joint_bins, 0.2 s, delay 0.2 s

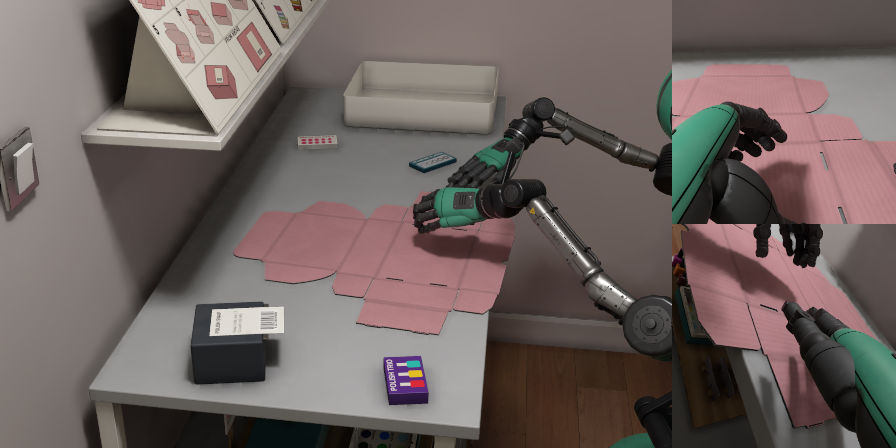R joints -3 36 32 120 77 -75 -39, 452 -353 806, 22 15 -97, 77 58 26, 30, tips 56 104 74, 27 144 97, 4 154 102, -17 145 97, -39 120 89. L joints 56 6 -52 95 22 -56 68, 565 -182 861, 5 -67 -74, -98 10 -16, 79, tips 15 0 124, 21 -94 125, 4 -94 125, -12 -95 122, -27 -93 108. Torso joints 160. Base. Camera 809 1493 1706, -2 -89 -45, -100 3 -2

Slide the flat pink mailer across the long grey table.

127 125 125 126 126 131 125 79 128 128 128 128 128 128 128 128 128 128 128 128 128 128 128 126 128 128 124 129 132 127 212 128 128 128 128 128 128 128 128 128 128 128 128 128 128 128 128 128 128 128
